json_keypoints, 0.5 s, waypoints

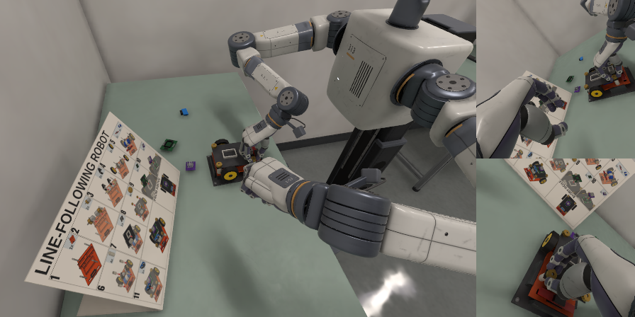R 439 49 85, 0 0 -100, 100 0 0, 10, tips 16 33 125, 24 58 126, 7 58 125, -10 43 55, -22 42 51. L 515 292 257, 13 -32 -94, -36 87 -34, 26, tips 15 -26 125, 24 -67 125, 7 -67 126, -10 -40 66, -21 -39 60. Base. Camera 646 549 657, -20 -65 -73, -97 25 4
{"right": {"points": [438.4, 48.4, 204.7, 423.6, 48.7, 84.7, 454.0, 48.8, 84.7], "thumb": [15.7, 32.5, 124.5], "index": [23.7, 57.8, 125.6], "middle": [6.6, 58.1, 125.2], "ring": [-10.0, 43.2, 55.4], "little": [-21.8, 41.9, 50.6]}, "left": {"points": [499.2, 330.0, 369.6, 506.6, 311.8, 249.1, 523.0, 272.1, 264.8], "thumb": [15.5, -26.2, 124.6], "index": [23.9, -67.1, 125.1], "middle": [6.7, -66.9, 125.5], "ring": [-9.8, -40.4, 65.7], "little": [-21.4, -38.7, 59.8]}, "base": [0.0, 0.0, 0.000]}

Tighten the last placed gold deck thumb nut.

{"right": {"points": [439.4, 47.7, 204.8, 416.7, 47.5, 84.8, 462.1, 47.7, 84.8], "thumb": [15.8, 24.3, 124.8], "index": [23.9, 68.4, 125.9], "middle": [6.9, 68.1, 125.7], "ring": [-10.0, 41.2, 57.4], "little": [-21.8, 40.9, 52.6]}, "left": {"points": [499.1, 328.6, 369.4, 506.6, 310.8, 248.8, 522.5, 271.0, 264.3], "thumb": [15.4, -26.4, 124.5], "index": [23.9, -67.0, 125.1], "middle": [6.7, -66.7, 125.4], "ring": [-9.8, -40.4, 65.2], "little": [-21.0, -39.2, 59.5]}, "base": [0.0, 0.3, 0.001]}
